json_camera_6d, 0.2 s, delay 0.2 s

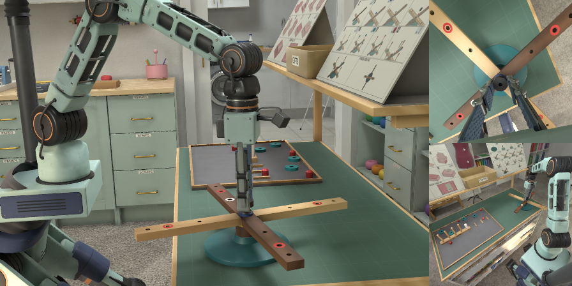R 63 112 1048, 4 97 22, -20 23 -95, 32. Base. Camera 1204, -4 -97 -22
{"arm": {"position": [0.063, 0.112, 1.048], "rotation": [0.980, 0.005, -0.200, -0.196, 0.228, -0.954], "gripper": 0.032}, "base": [0.000, 0.000, 0.000]}

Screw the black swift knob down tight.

{"arm": {"position": [0.063, 0.111, 1.048], "rotation": [0.980, 0.005, -0.199, -0.194, 0.228, -0.954], "gripper": 0.044}, "base": [0.000, 0.000, 0.000]}
